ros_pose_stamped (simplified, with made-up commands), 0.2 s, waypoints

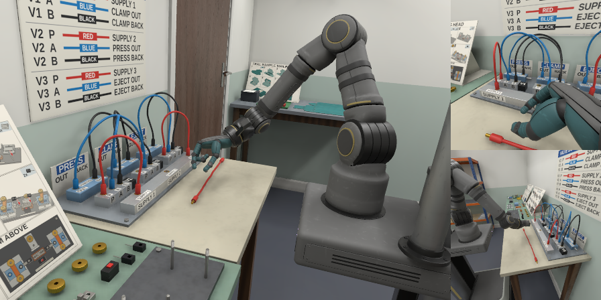R 455 9 77, 5 71 -70, 100 0 6, 10, tips 13 24 105, 13 56 106, 6 36 62. Base. Camera 173 791 402, 25 -92 -31, -96 -29 7
pose: {position: {x: 0.4546, y: 0.0090, z: 0.0775}, orientation: {x: -0.644, y: -0.660, z: -0.295, w: 0.251}}
gripper: {position: 0.0098}
thumb: {thumb_x: 0.0126, thumb_y: 0.0237, thumb_z: 0.1047}
index: {index_x: 0.0126, index_y: 0.0557, index_z: 0.1058}
middle: {middle_x: 0.0057, middle_y: 0.0365, middle_z: 0.0620}
base: {forward: 0.0000, left: 0.0000, turn_left: 0.000}

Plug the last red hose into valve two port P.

pose: {position: {x: 0.4462, y: 0.0238, z: 0.0321}, orientation: {x: -0.644, y: -0.637, z: -0.312, w: 0.285}}
gripper: {position: 0.0101}
thumb: {thumb_x: 0.0127, thumb_y: 0.0239, thumb_z: 0.1047}
index: {index_x: 0.0127, index_y: 0.0562, index_z: 0.1052}
middle: {middle_x: 0.0057, middle_y: 0.0364, middle_z: 0.0620}
